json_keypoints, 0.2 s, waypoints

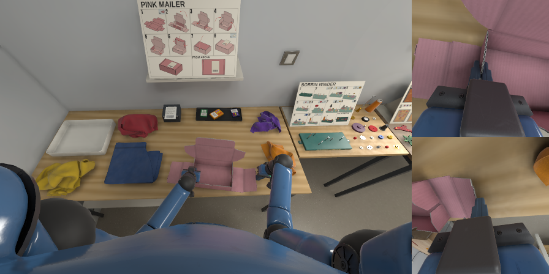R 435 -258 41, 1 24 -97, -2 -97 -24, 0. L 451 108 23, 61 -2 -79, -3 -100 0, 6. Base. Camera 97 5 918, 55 5 -83, 9 -100 0
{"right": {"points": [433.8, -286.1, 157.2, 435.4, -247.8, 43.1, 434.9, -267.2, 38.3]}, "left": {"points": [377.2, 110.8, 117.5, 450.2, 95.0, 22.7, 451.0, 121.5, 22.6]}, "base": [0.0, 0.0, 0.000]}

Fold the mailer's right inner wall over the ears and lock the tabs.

{"right": {"points": [434.1, -292.0, 159.1, 436.2, -235.4, 52.8, 435.7, -254.9, 44.5]}, "left": {"points": [377.1, 112.4, 108.4, 450.2, 100.3, 13.5, 450.8, 120.5, 13.5]}}
